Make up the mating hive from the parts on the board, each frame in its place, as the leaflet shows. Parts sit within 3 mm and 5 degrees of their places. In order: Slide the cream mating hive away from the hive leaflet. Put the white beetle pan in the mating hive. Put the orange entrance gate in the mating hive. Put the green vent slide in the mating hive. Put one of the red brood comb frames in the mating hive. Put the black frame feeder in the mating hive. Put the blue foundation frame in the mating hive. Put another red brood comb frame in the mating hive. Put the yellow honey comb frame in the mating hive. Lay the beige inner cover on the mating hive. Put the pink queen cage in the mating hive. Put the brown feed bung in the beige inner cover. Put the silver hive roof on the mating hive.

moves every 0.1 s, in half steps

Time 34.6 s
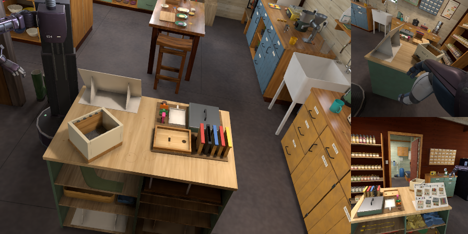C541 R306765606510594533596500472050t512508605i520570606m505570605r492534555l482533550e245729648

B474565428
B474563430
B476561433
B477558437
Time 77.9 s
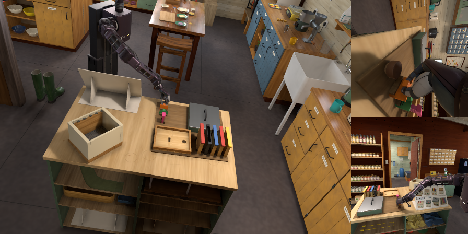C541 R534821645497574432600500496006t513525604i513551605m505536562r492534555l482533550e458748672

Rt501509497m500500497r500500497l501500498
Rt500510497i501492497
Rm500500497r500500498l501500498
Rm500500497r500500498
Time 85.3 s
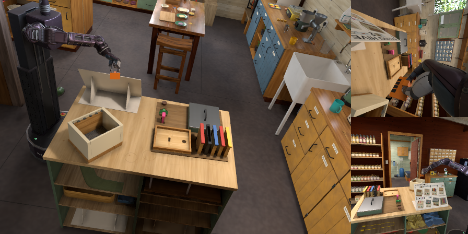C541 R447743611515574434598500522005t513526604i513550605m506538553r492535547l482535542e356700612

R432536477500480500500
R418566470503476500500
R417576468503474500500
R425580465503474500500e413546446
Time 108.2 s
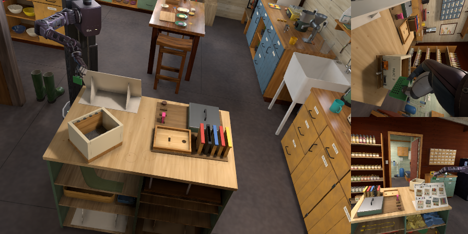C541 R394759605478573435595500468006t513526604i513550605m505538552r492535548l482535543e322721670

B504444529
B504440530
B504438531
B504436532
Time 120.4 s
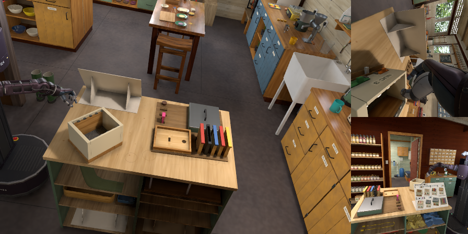C541 R399769555562575478534500594014t512521604i513559605m505536562r492534555l482532550e308723512

B485441553
B485440555
R500500503 B485438556
B484436557
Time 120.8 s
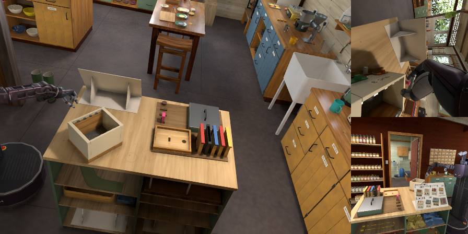C541 R401769555564575488518500598014t512521604i513559605m505536562r492534555l482532550e318723498

B484435558
B484434560
B484434560
B484433560
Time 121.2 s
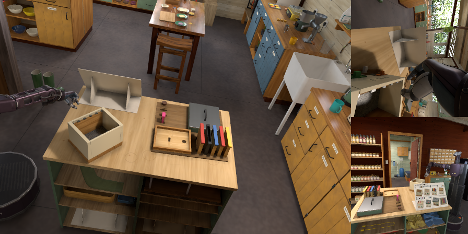C541 R404769553566575499501500600014t512521604i513559605m505536562r492534555l482532550e332724484

B483430562
B483430563
B483431563
B483431562
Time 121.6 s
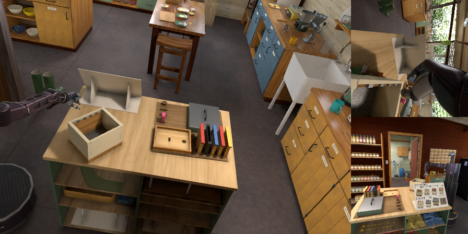C541 R407769553565575511483500599014t512521604i513559605m505536562r492534555l482532550e348724472

B483430563
B483430563
B484430563
B484431562
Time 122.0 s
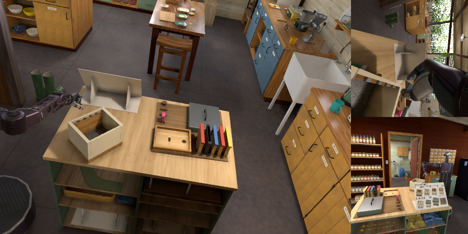C541 R410769553562575522466500594014t512521604i513559605m505536562r492534555l482532550e367724463

B483431563
B483432561
B483432561
B484434560
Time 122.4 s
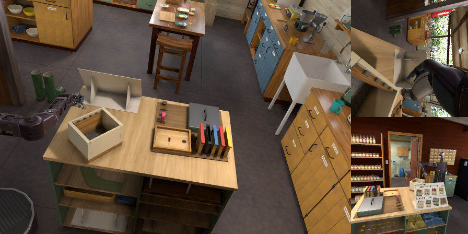C541 R413769554557575533450500586014t512521604i513559605m505536562r492534555l482532550e387723457

B484435559
B484436557
B484436557
B485438556
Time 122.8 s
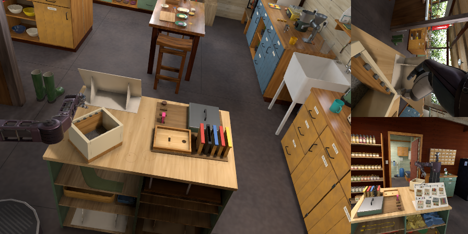C541 R415769555551575542436500577014t512521604i513559605m505536562r492534555l482532550e406723455

B485440554
B485442552
B486444551
B486445550
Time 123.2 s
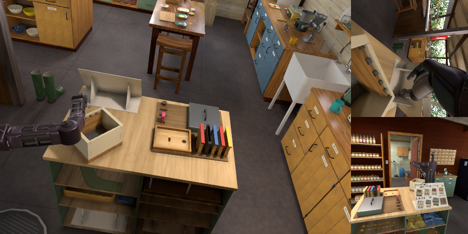C541 R417769557544575549425500566014t512521604i513559605m505536562r492534555l482532550e423723457

B487448547
B487449546
B488452543
B488455541
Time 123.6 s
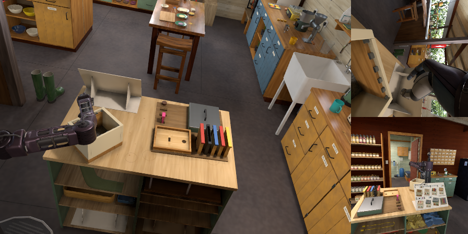C541 R419769558537575554417500556014t512521604i513559605m505536562r492534555l482532550e438723460

B488457539
B489460536
B490462534
B491465532
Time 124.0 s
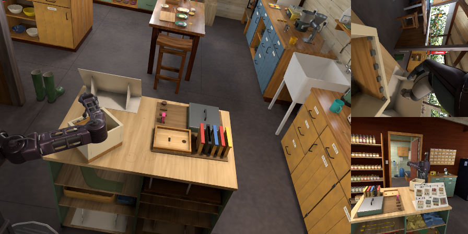C541 R420769559531575558412500547014t512521604i513559605m505536562r492534555l482532550e450723464

B491467530
B492471527
B492473525
B493477521
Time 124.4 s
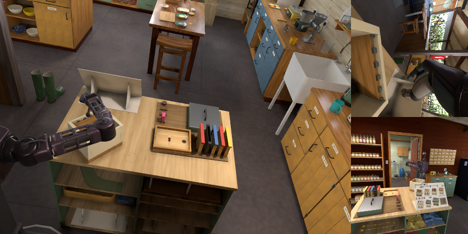C541 R421769561527576560408500540014t512521604i513559605m505536562r492534555l482532550e458723468

B494479518
B495483516
B496486513
B497489510
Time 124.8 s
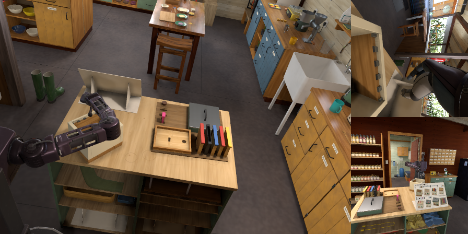C541 R421769561524575561407500536014t512521604i513559605m505536562r492534555l482532550e463723470

B498491507
B499495505
hold
B499497501
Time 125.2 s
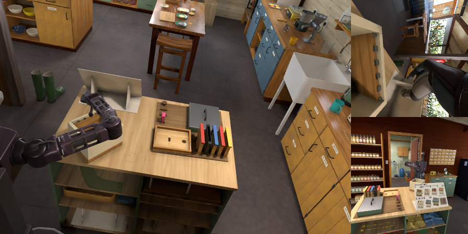C541 R421769562523576561406500535014t512521604i513559605m505536562r492534555l482532550e464723471

B498494501
B497489502
B497484503
B496480504
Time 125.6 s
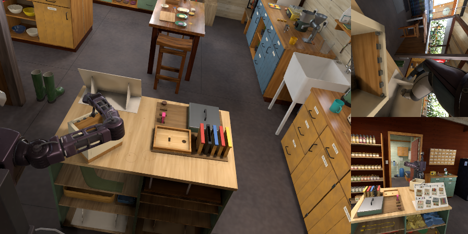C541 R425769561523575561406500535014t512521604i513559605m505536562r492534555l482532550e468724470

B495475505
B494472506
B493467506
B493464507
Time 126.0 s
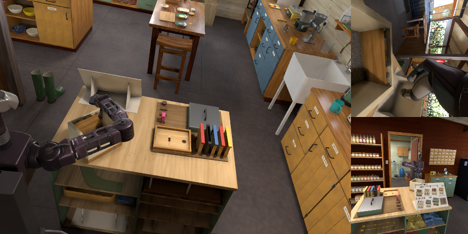C541 R435769559522575562406500533014t512521604i513559605m505536562r492534555l482532550e479724470

B492460508
B491456509
B490452510
B490450510
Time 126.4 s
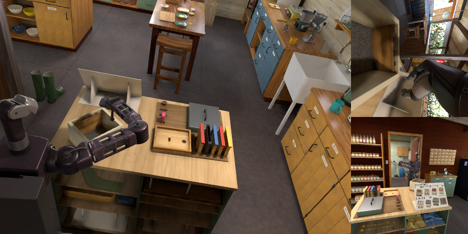C541 R450769557520575562405500530014t512521604i513559605m505536562r492534555l482532550e495724469

B489447510
B489444511
B489441512
B488440512
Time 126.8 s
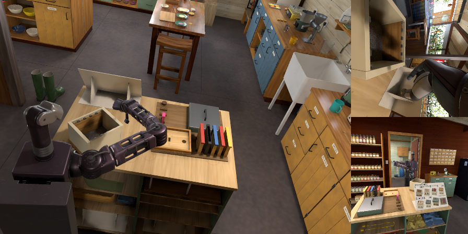C541 R468769555518575563404500527014t512521604i513559605m505536562r492534555l482532550e516724469

B487438512
B487435513
B487434513
B487433513
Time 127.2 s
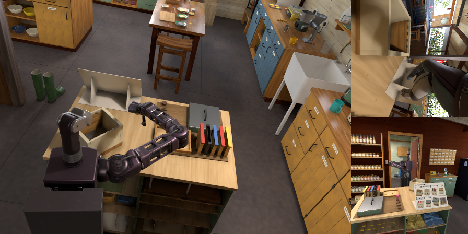C541 R490769554516575564403500524014t512521604i513559605m505536562r492534555l482532550e540724469

B487433513
B487433514
B486432514
B486433513
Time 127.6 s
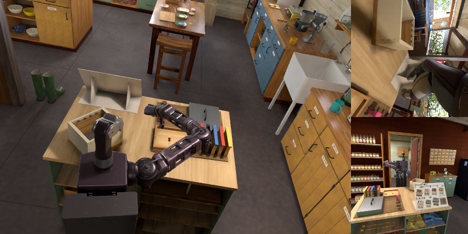C541 R512769553513576564402500520014t512521604i513559605m505536562r492534555l482532550e566723470

B487434513
B487435513
B487435513
B488437512
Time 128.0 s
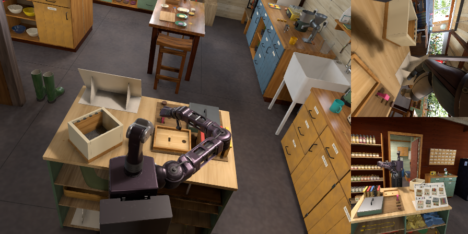C541 R534769553511575565401500516014t512521604i513559605m505536562r492534555l482532550e591723473

B488439512
B488441512
B489443512
B490446511
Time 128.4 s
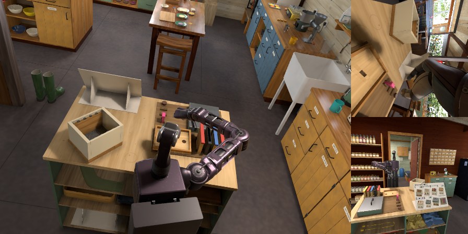C541 R551769554509575565401500513014t512521604i513559605m505536562r492534555l482532550e613723476

B490449510
B490453509
B490455509
B491459508
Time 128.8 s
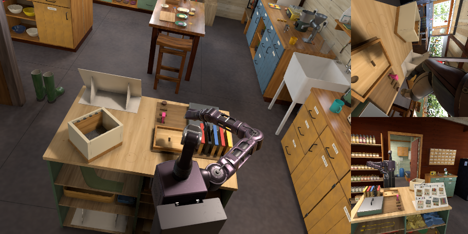C541 R569769555507575565401500510014t512521604i513559605m505536562r492534555l482532550e631723479

B493463507
B494467506
B494471506
B494475506
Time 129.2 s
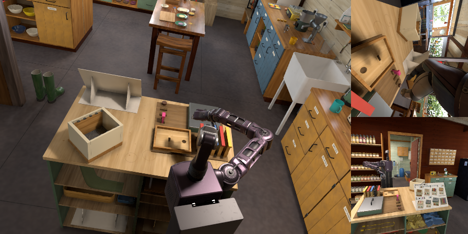C541 R578769557506576565400500509014t512521604i513559605m505536562r492534555l482532550e644723481

B496479504
B497483503
B498488502
B498493502
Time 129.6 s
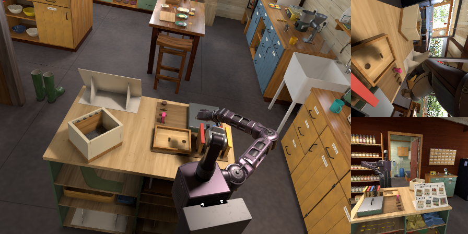C541 R584769557505576565400500508014t512521604i513559605m505536562r492534555l482532550e651723482

hold
hold
hold
hold
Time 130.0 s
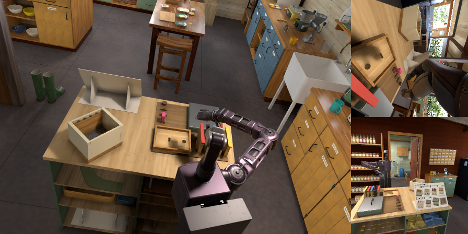C541 R584769557505575565400500508014t512521604i513559605m505536562r492534555l482532550e651723482

hold
hold
hold
hold
R504512499493500501500t500498500i499501500
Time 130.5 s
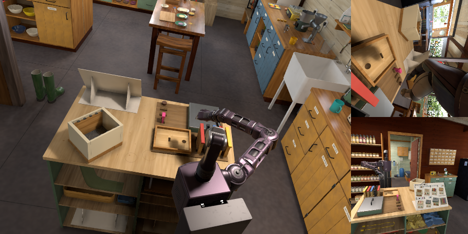C541 R584769557505575565400500508014t512521604i513559605m505536562r492534555l482532550e651724482

R513530500486498501500
R525550503478498502500i500501500
R529562505471496502500
R532566505468496502500
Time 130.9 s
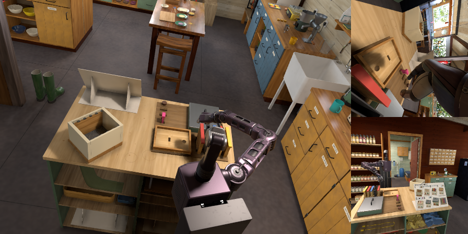C541 R589779558504584554400501506017t512519604i513560605m505536562r492534555l482532550e650727484

R528562504470496503500
R522550503477496503500
R516536501483498501500
R509518498
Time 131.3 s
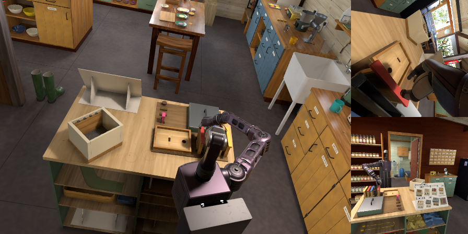C541 R594790558501592538400500503017t512519604i513560605m505536562r492534555l482532550e647733486

R503504498497500500500
hold
R498498497
hold
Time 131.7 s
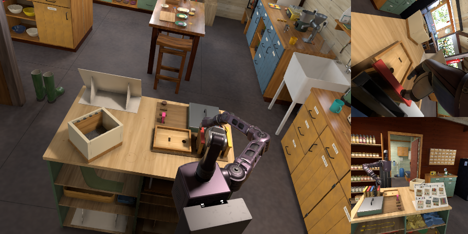C541 R595790558501593537400500503017t512519604i513560605m505536562r492534555l482532550e647734487

R498508501
R499520506
R499532508
R498536507
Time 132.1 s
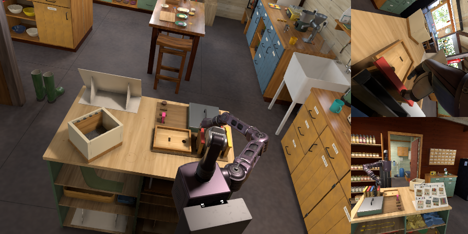C541 R595794560501593537400500503017t512519604i513560605m505536562r492534555l482532550e645736488

R498532504
R499528498e492508506
R500520497e495504504
hold
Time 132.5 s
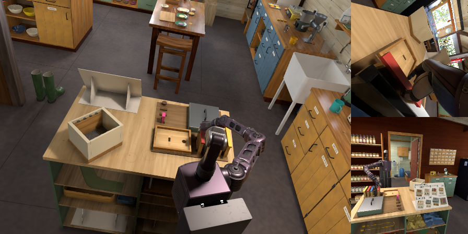C541 R595800560501593537400500503017t512519604i513560605m505536562r492534555l482532550e643738489

hold
hold
R498498497t500505500i499495500
hold
Ri500495500
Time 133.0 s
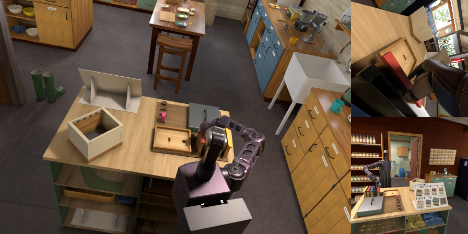C541 R595801560501593537400500503012t512522604i512557605m505536562r492534555l482532550e643738489

Rt500504500i501494500
Rt500499500i500499500
Rt501504499i501495498m500500499
Rt501509498i501491497m500500498r500500498l500501498
Rt501512497i501489497m500500497l501500498
Rt501511497r500500497l501500498
Rt501511497i502489497m500500497l501500498
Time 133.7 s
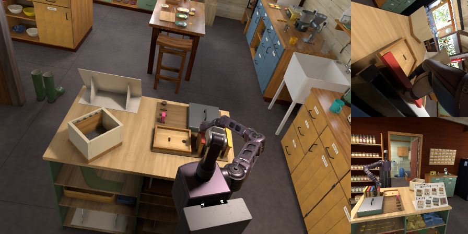C541 R595801560501593537400500503009t513524604i513554605m505536560r492534553l483533548e643738489

Rr500500498
Rm500500497r500500498l500500498
hold
R498496497m500500497r500500498l500500498
R498480497
R499462496m500500498r500500498
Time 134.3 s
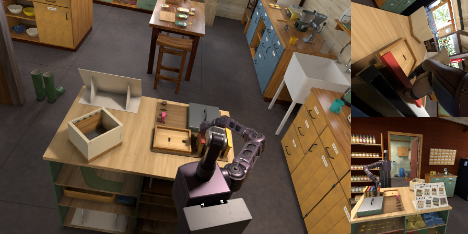C541 R594800560501593537400500503009t513524604i513554605m506537555r492534550l482533545e644738488

R497442490
R494434479m500501498r500501498l500501499
R490430465
R487434454
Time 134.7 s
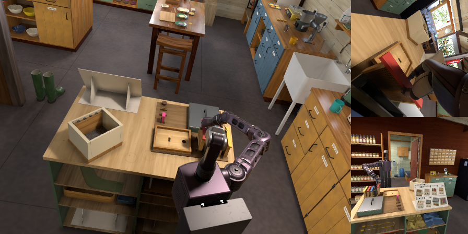C541 R594788557501593537400500503009t513524604i513554605m506537553r492535548l482534544e648732486

R488444459
R491458469
R495478484r499501499l500501500
hold
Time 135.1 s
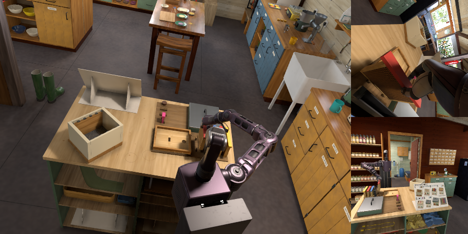C541 R592779551501593537400500503009t513524604i513554605m506538553r492535548l482534543e652728482

hold
R498498497 B501501501
Re498492501 B506505508
B515513520
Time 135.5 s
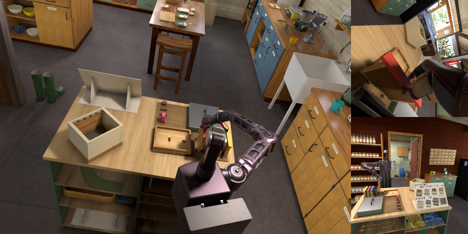C541 R592779551501593537400500503009t513524604i513554605m506538553r491536547l482535543e650728483

B526523535
B536533548
B543539557
B546542562
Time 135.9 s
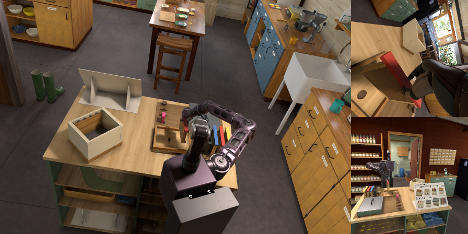C541 R562779561497593537400500492009t513524604i513554605m506538553r491536547l482535543e623727503

B546543563
R504496495 B543541559
B537535551
B529527540
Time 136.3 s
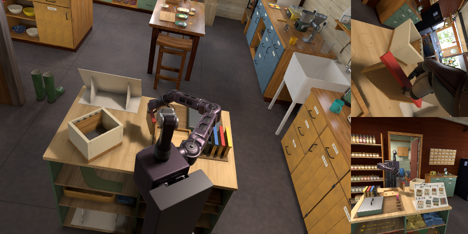C541 R505779571490593536404500473009t513524604i513554605m506538553r491536547l482535543e584727523

B520517526
B509508512
hold
hold
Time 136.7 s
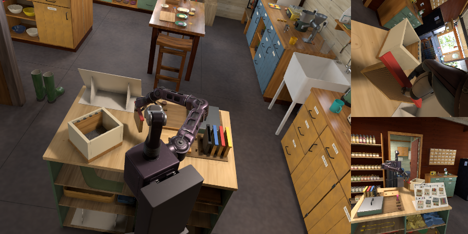C541 R492779571488593535405500469009t513524604i513554605m506538553r491536547l482535543e572727527

hold
hold
hold
hold
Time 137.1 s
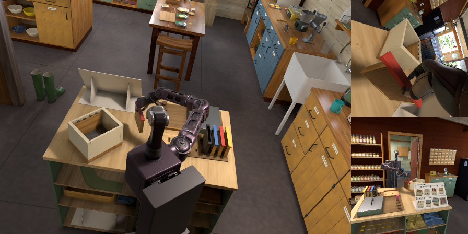C541 R492779571488593535405500469009t513524604i513554605m506538553r491536547l482535543e572727527

hold
hold
R499472496
R498446497
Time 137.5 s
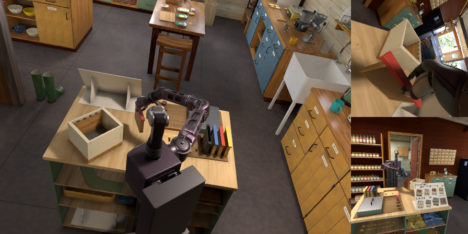C541 R492778571488593535405500469009t513524604i513554605m506538553r491536547l482535543e572727527

R498414497
R498396494
R488384491500498500500e489454499
R472390484500494500500
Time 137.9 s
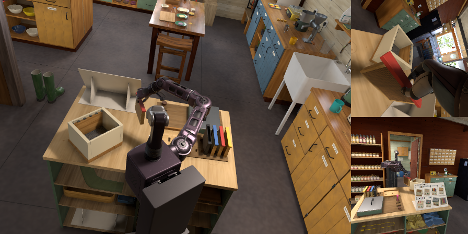C541 R492759571488593535405500468009t513524604i513554605m506538553r491536547l482535543e572720527

R441416470500486500500
R416452457499480498500
R398486450499478498500
R394506448500476500500e425492518
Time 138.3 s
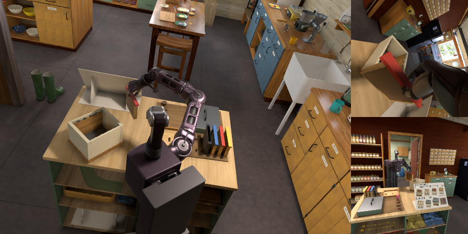C541 R477747563485593533410500457009t513524604i513554605m506538553r491536547l482535543e560714529

R394516445498476501500e423496515
R395518447498476501500e416500512
R397518446498476501500e413506509
R398518447500476500500e410510504
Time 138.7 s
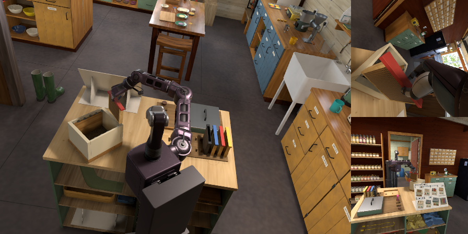C541 R455751553479593529418500443009t513524604i513554605m506538553r491536547l482535543e543714532

R398516447500476500500e409512497
R404516451501478502500e407514494
R422512459500482503500e423512492
R445506469500488503500
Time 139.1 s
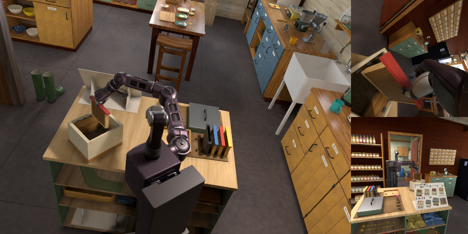C541 R438754544475593525427499432009t513524604i513554605m506538553r491536547l482535543e525716530

R474502482500494500500
hold
hold
R500498497501500502500t502511497i501490497
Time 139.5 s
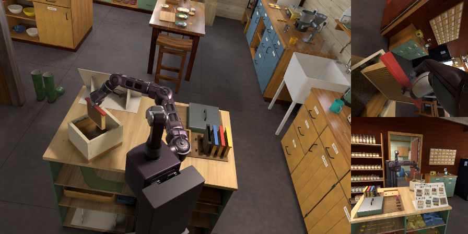C541 R433755541474594524430499429009t513524604i513554605m506538553r491536547l482535543e521717529

hold
hold
R498518497
R497544500501500502500
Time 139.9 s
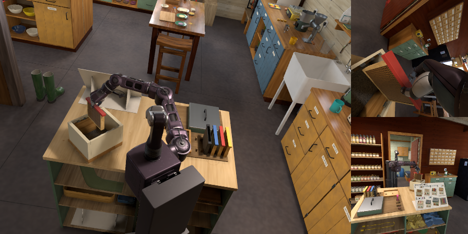C541 R433756541474593524430499429009t514524604i513554605m506538553r491536547l482535543e522718529

R499572498
R499586498
R499596496e498550504
R499592496e494546502
